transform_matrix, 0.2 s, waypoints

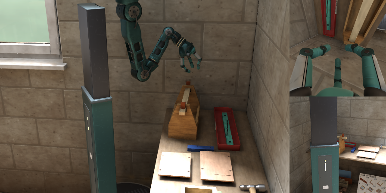R 443 -34 321, 37 -4 -93, -56 78 -26, 46, tips 0 -31 152, 27 16 152, -27 16 153. Base. Camera -508 -1660 921, 34 86 -38, 93 -38 -1
matrix: -0.740 -0.563 0.367 0.443 -0.619 0.784 -0.044 -0.034 -0.263 -0.260 -0.929 0.321; gripper: 0.046; thumb: 0.000 -0.031 0.152; index: 0.027 0.016 0.152; middle: -0.027 0.016 0.153
base: 0.000 0.000 0.000

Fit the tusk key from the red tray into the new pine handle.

matrix: -0.773 -0.488 0.405 0.439 -0.556 0.829 -0.063 -0.046 -0.305 -0.274 -0.912 0.343; thumb: 0.000 -0.032 0.152
base: -0.001 0.000 0.000
